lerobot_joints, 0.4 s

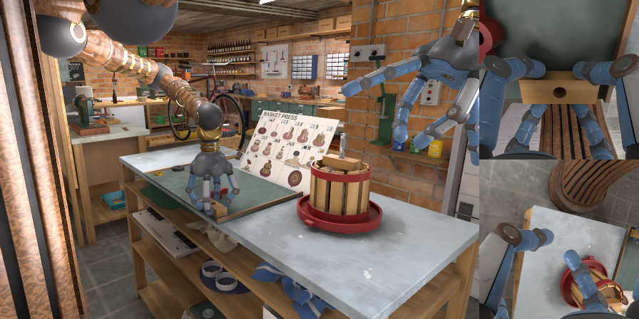R joints 83 111 -103 107 -52 90 138, 456 -497 328, -39 23 -89, 53 85 -1, 27, tips 0 -24 179, 146 0 158, 0 23 179, -146 0 157. L joints 35 77 -119 130 -119 77 54, 414 59 30, 0 -1 -100, 67 -74 1, 58, tips 0 39 178, 39 1 178, -1 -39 178, -40 -1 178. Torso joints 465. Base. Camera -117 -721 439, 61 74 -27, 77 -64 -2
{"right_j1.pos": 83.0, "right_j2.pos": 111.3, "right_j3.pos": -102.7, "right_j4.pos": 107.2, "right_j5.pos": -52.4, "right_j6.pos": 90.1, "right_j7.pos": 137.7, "right_grip.pos": 14, "right_thumb_x.pos": 0.0, "right_thumb_y.pos": -23.7, "right_thumb_z.pos": 178.6, "right_index_x.pos": 145.5, "right_index_y.pos": -0.1, "right_index_z.pos": 157.8, "right_middle_x.pos": 0.5, "right_middle_y.pos": 23.1, "right_middle_z.pos": 179.1, "right_ring_x.pos": -146.2, "right_ring_y.pos": 0.0, "right_ring_z.pos": 157.4, "left_j1.pos": 35.1, "left_j2.pos": 77.3, "left_j3.pos": -119.1, "left_j4.pos": 130.2, "left_j5.pos": -119.5, "left_j6.pos": 76.9, "left_j7.pos": 54.1, "left_grip.pos": 30, "left_thumb_x.pos": 0.0, "left_thumb_y.pos": 39.1, "left_thumb_z.pos": 178.2, "left_index_x.pos": 39.1, "left_index_y.pos": 0.7, "left_index_z.pos": 178.4, "left_middle_x.pos": -0.9, "left_middle_y.pos": -38.9, "left_middle_z.pos": 178.4, "left_ring_x.pos": -39.8, "left_ring_y.pos": -0.7, "left_ring_z.pos": 178.2, "t1.pos": 464.9, "forward.pos": 0.0, "left.pos": 0.0, "turn_left.pos": 0.0}

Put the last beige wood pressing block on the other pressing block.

{"right_j1.pos": 83.0, "right_j2.pos": 111.3, "right_j3.pos": -102.7, "right_j4.pos": 107.1, "right_j5.pos": -52.4, "right_j6.pos": 90.1, "right_j7.pos": 137.7, "right_grip.pos": 14, "right_thumb_x.pos": 0.0, "right_thumb_y.pos": -23.2, "right_thumb_z.pos": 179.1, "right_index_x.pos": 144.7, "right_index_y.pos": -0.1, "right_index_z.pos": 158.2, "right_middle_x.pos": 0.4, "right_middle_y.pos": 23.2, "right_middle_z.pos": 179.1, "right_ring_x.pos": -146.2, "right_ring_y.pos": 0.0, "right_ring_z.pos": 157.6, "left_j1.pos": 33.5, "left_j2.pos": 80.9, "left_j3.pos": -113.8, "left_j4.pos": 131.4, "left_j5.pos": -113.3, "left_j6.pos": 78.5, "left_j7.pos": 50.8, "left_grip.pos": 20, "left_thumb_x.pos": 0.0, "left_thumb_y.pos": 31.3, "left_thumb_z.pos": 175.1, "left_index_x.pos": 27.0, "left_index_y.pos": -2.1, "left_index_z.pos": 173.6, "left_middle_x.pos": 1.6, "left_middle_y.pos": -26.9, "left_middle_z.pos": 173.8, "left_ring_x.pos": -27.8, "left_ring_y.pos": 2.5, "left_ring_z.pos": 173.5, "t1.pos": 465.1, "forward.pos": 0.0, "left.pos": 0.0, "turn_left.pos": 0.0}
